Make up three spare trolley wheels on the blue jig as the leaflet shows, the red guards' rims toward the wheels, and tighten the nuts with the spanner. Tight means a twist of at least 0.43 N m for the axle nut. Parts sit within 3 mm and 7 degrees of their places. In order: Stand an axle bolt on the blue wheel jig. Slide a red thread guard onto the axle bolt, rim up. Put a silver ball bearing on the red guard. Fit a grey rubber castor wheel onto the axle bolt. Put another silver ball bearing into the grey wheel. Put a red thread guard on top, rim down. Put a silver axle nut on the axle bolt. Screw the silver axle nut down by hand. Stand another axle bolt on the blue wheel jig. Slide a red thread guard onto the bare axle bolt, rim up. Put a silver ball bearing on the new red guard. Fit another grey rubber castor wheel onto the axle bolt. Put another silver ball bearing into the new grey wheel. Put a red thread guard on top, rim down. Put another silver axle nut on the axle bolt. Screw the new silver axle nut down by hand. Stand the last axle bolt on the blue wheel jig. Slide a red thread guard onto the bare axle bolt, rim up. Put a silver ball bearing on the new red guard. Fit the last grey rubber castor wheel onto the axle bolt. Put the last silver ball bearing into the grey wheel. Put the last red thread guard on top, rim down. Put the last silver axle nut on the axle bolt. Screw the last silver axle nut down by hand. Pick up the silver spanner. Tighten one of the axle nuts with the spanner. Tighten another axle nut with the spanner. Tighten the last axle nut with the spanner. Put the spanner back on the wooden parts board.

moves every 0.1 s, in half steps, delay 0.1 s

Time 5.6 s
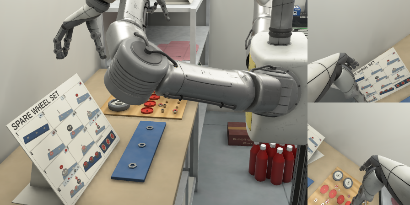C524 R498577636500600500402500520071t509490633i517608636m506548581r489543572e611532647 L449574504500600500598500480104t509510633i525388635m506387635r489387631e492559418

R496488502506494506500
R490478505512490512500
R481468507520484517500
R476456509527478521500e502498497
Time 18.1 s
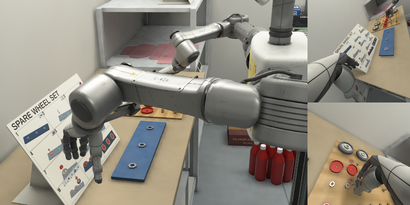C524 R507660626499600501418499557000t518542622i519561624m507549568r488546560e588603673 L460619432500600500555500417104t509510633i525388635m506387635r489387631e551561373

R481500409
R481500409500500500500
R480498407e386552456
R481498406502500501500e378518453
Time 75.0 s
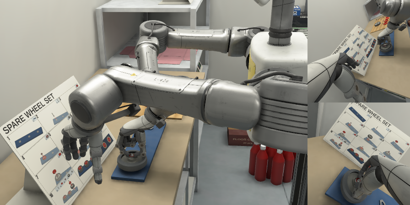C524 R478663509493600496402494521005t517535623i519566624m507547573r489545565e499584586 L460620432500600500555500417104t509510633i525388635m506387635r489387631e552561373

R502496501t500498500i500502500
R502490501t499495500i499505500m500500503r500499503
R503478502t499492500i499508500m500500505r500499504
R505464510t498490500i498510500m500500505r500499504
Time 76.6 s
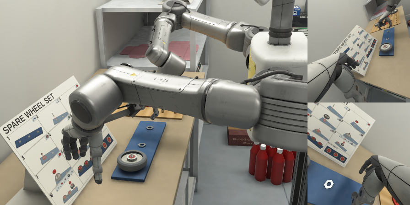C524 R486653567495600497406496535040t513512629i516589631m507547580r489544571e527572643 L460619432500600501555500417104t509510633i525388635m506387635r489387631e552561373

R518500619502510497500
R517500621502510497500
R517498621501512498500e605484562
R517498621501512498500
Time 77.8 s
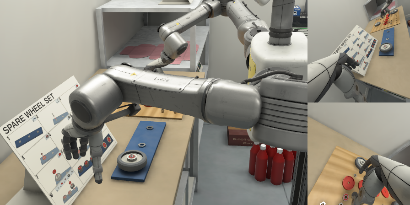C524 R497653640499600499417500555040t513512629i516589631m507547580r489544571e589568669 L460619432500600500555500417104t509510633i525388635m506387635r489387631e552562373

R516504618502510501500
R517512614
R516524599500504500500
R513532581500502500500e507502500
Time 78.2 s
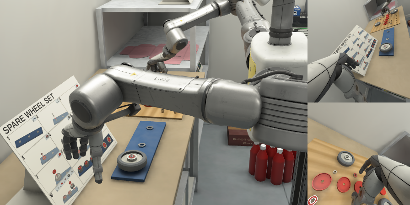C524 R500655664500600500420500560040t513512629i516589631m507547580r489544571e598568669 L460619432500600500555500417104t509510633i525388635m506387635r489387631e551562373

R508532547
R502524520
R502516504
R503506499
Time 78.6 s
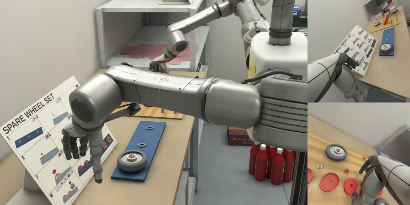C524 R501661673500600499420501560040t513512629i516589631m507547580r489544571e597569670 L460619432500600500555500417104t509510633i525388635m506387635r489387631e551562373

hold
hold
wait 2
R501500498
R501506498
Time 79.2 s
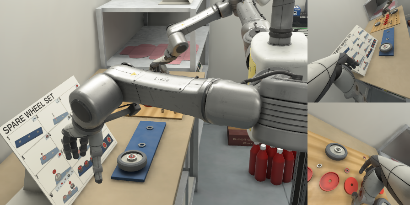C524 R502662673500600500420500560040t513512629i516589631m507547580r489544571e597569670 L460619432500600500555500417104t509510633i525388635m506387635r489387631e551562373

R500518500
R502532501
R502546501
R501546498
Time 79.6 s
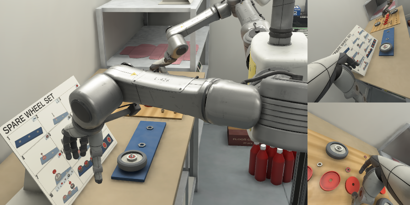C524 R501667673500600500420500560040t513512629i516589631m507547580r489544571e594570670 L460619432500600500555500417104t509510633i525388635m506387635r489387631e551562373

R501534498
R501518498
R503508499
hold
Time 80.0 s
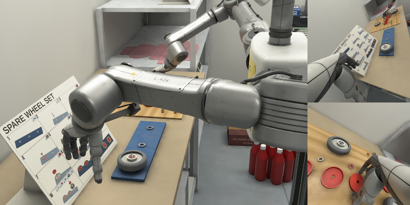C524 R501672673499600500420500560040t513512628i516589630m507547580r489544571e592572670 L460619432500600500555500417104t509510633i525388635m506387635r489387631e551562373

Rt500499501
hold
hold
Rt500501498i500499498
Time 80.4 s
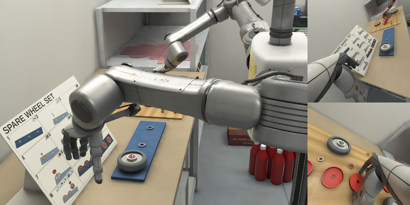C524 R501672673500600500420500560039t513513629i516589630m507547580r489544571e592572670 L460620432500600500555500417104t509510633i525388635m506387635r489387631e551562373

Rt501505495i500495495
Rt502508494i501491494
Rt501504496i500494496
Rt499500502i500498501
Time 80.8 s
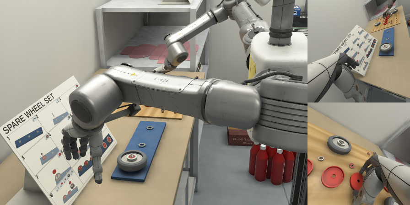C524 R501673673500600500420500560033t514517624i516585625m507547580r489544571e592572670 L460620432500600500555500417104t509510633i525388635m506387635r489387631e551562373

Rt499501503i500495501m500500497r500500498
Rt500503503i501496501r500500497
Rt500504500i501495499m500500496r500500497
Rt500504499m500500497r500500497
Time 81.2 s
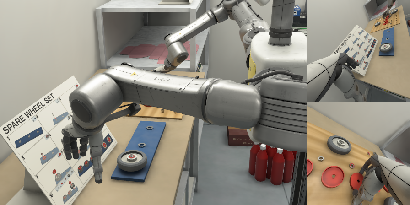C524 R501673673500600500420500560033t514517626i516585626m507547577r489544569e592572670 L460619432500600500555500417104t509510633i525388635m506387635r489387631e552562373

Rt500503499m500500497r500500497
Rt500504500m500500497r500501497
R503498499
R503490499
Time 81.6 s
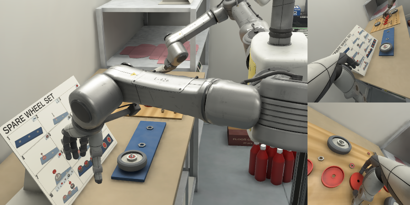C524 R501673673500600500420500560033t514516626i516584626m507547573r489545565e592572670 L460619432500600500555500417104t509510633i525388635m506387635r489387631e551562373

R502478497
R498470480
R494470456
R491478431500498500500
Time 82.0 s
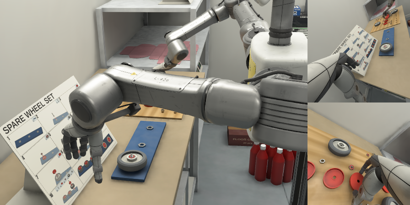C524 R501668669500600500420500560033t514516626i516584626m507547572r489545564e593571670 L460619432500600500555500417104t509510633i525388635m506387635r489387631e552562373

R490488414500494500500
R490496407500492500500
R488498406500492500500e448504496
R489498404501492498500e442502495
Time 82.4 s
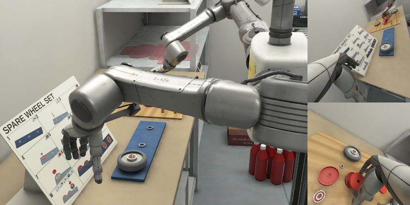C524 R498667651500600500418500557033t514516626i516584626m507547572r489545564e587571670 L460619432500600500555500417104t509510633i525388635m506387635r489387631e551562373

R488498406501492498500
R491500405498492499500
R490498407498492499500
R490498407498492499500
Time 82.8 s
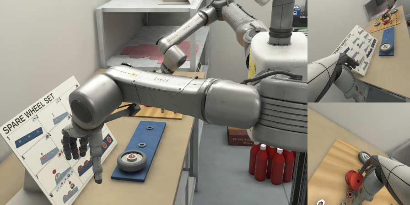C524 R495667632500600500415500552033t514516626i516584626m507547572r489545564e575573669 L460619432500600500555500417104t509510633i525388635m506387635r489387631e551562373

R490500407500492500500
R490500407500492500500e419510476
R490500407498492499500
R490498407498492499500
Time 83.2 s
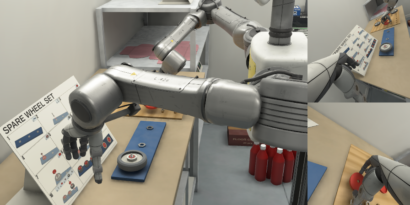C524 R492667613500600500412501547033t514516626i516584626m507547572r489545564e559575664 L460619432500600500555500417104t509510633i525388635m506387635r489387631e552561373

R490498407499494497500
R490498407500492500500
R490500407500492500500
R490500407500492500500e415514443
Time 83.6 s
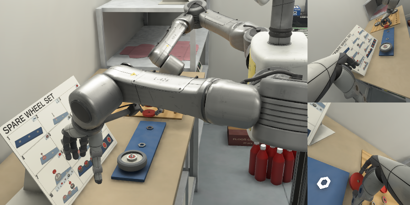C524 R490667593501600500410501543033t514516626i516584626m507547572r489545564e542579656 L460620432500600500555500417104t509510633i525388635m506387635r489387631e552561373

R490498407500492500500
R490498407500492500500
R489498408498492499500
R489498408498492499500
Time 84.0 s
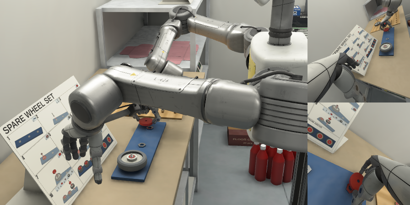C524 R487667574502600500407502538033t514516626i516584626m507547572r489545564e526582643 L460620431500600500555500417104t509510633i525388635m506387635r489387631e552561373

R490498409500492500500
R490500409499494502500
R491498408499494502500
R490492407497492501500
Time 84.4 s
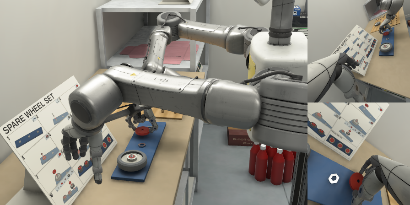C524 R484667555502600500406502533033t514516626i516584626m507547572r489545564e513585628 L460620432500600500555500417104t509510633i525388635m506387635r489387631e552561373

R490486409498492499500
R491478412500492500500
R490468414500492500500
R490460417499492502500
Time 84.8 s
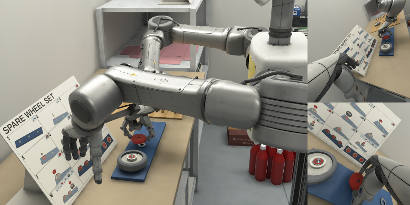C524 R481663536502600500404502528033t514516626i516584626m507547572r489545564e505584612 L460620432500600500555500417104t509510633i525388635m506387635r489387631e552561373

R492460418497492501500
R492466418497492501500
R492476418498494499500
R491486426500494500500
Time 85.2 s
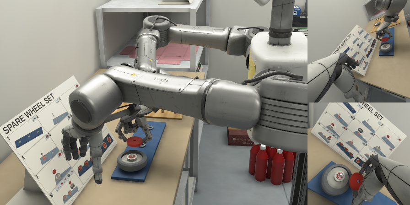C524 R479656519503600499403503523033t514516626i516584626m507547572r489545564e501582597 L460620432500600500555500417104t509510633i525388635m506387635r489387631e552561373

R493494439500494500500
R497498463
R501500479
R501500491
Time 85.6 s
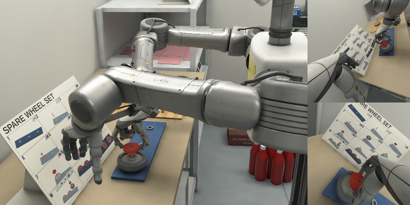C524 R478656510503600500402503521033t514516626i516584626m507547572r489545564e500582589 L460620431500600500555500417104t509510633i525388635m506387635r489387631e552561373

hold
hold
R502498501
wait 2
R503508502497500501500
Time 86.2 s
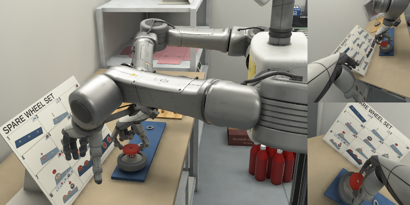C524 R477656509503600500402503521033t514516626i516584626m507547572r489545564e499582588 L460620432500600500555500417104t509510633i525388635m506387635r489387631e552561373

R503520502496500500500
R503524502
R501520503
R502516501
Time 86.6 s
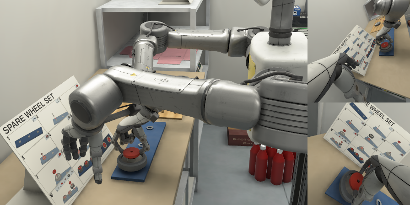C524 R477660509503600498402504521033t514516626i516584626m507547572r489545564e499585589 L460620432500600500555500417104t509510633i525388635m506387635r489387631e552561373

R503512502
R503506502
hold
R502500501
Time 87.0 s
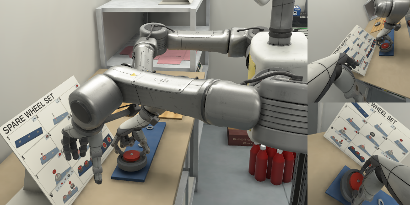C524 R478662509503600498402504521033t514516626i516584626m507547572r489545564e499586589 L460620432500600500555500417104t509510633i525388635m506387635r489387631e552561373

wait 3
Rt500502500i500498500
R502498501500502500500t500499500i500499500
R502496501t500499501i500501501
hold
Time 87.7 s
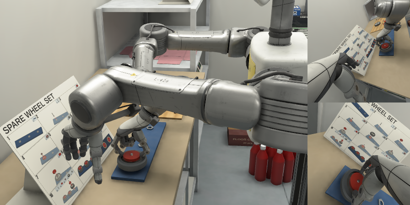C524 R477663509503600498402504521035t513515626i516584626m507547572r489545564e499586588 L460620432500600500555500417104t509510633i525388635m506387635r489387631e552561373

R503496502t500500502i500501502
R503492502t500499502i500501502
R502480504t500499500i500502502m500500502r500500502
R504468509t500499500i500502501m500500503r500499503
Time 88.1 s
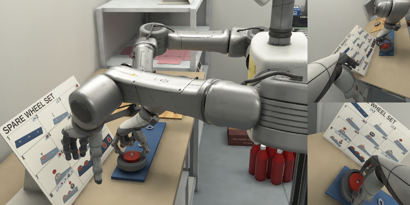C524 R478661509503600498402504521037t513514629i516586628m507547573r489545564e499585588 L460620432500600500555500417104t509510633i525388635m506387635r489387631e552561373

R511460535500498500500t500499500m500500505r500499504
R519458568i500501500m500500505r500499504
R527470594500508500500r500500503
R530484608500518500500m500500502r500500502
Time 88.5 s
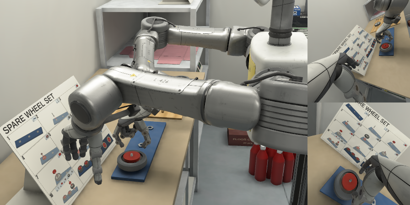C524 R480654518503600498402503521038t513513628i516588629m507547578r489543570e502579600 L460620431500600501555500417104t509510633i525388635m506387635r489387631e552561373

R530494611502522501500
R529498609503522502500r500500501
R529500609504522500500
R529500612503524499500
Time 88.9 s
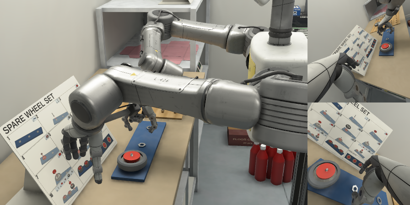C524 R486653540501600498406502535038t513513628i516588629m507547580r489544571e509577617 L460620432500600501555500417104t509510633i525388635m506387635r489387631e552561373

R531500613503524499500
R532500612503524499500
R530500611503522502500
R529500612503522502500
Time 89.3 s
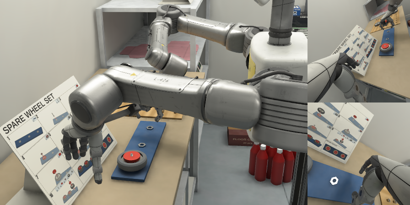C524 R492653562500600498413501550038t513513628i516588629m507547580r489544571e520575635 L460619432500600501555500417104t509510633i525388635m506387635r489387631e552561373

R529500612503524499500
R530500611503524499500
R530502611502522501500
R530502611503522502500
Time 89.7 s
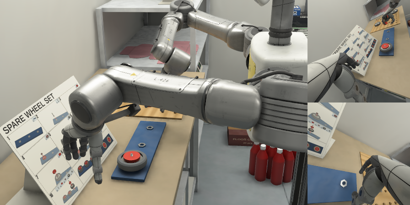C524 R498653585499600500422500563038t513513628i516588629m507547580r489544571e536574651 L460620432500600501555500417104t509510633i525388635m506387635r489387631e552561373

R530508611504520500500
R527514604503514499500
R523526589502508501500
R520534571
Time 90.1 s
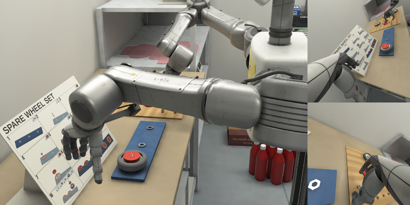C524 R503655606499600501430499572038t513513628i516588629m507547580r489544571e556573662 L460620432500600501555500417104t509510633i525388635m506387635r489387631e552561373

R513532541
R507524516500500500500
R503514502
R502506501
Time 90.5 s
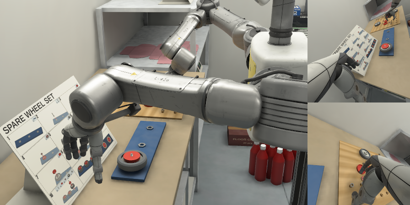C524 R505662614499600501431498572038t513513628i516588629m507547580r489544571e560576665 L460619432500600500555500417104t509510633i525388635m506387635r489387631e552561373

R502502501
hold
hold
hold
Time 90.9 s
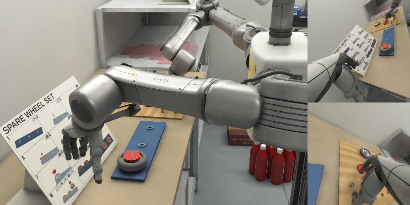C524 R505662614499600501431498572038t513513628i516588629m507547580r489544571e560576665 L460620432500600500555500417104t509510633i525388635m506387635r489387631e552561373

hold
hold
R501498498
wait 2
R502500501
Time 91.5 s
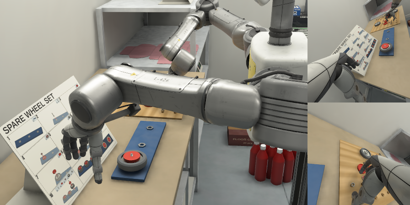C524 R505662614499600501431498572038t513513628i516588629m507547580r489544571e560576665 L460620432500600500555500417104t509510633i525388635m506387635r489387631e552561373

hold
R502502501t500502498i500498498
R503512502t501505495i500495495
R503524502500498500500t502508494i501492495
R503540502t502509496i501491497
R502546504500498500500t501507498i501490499
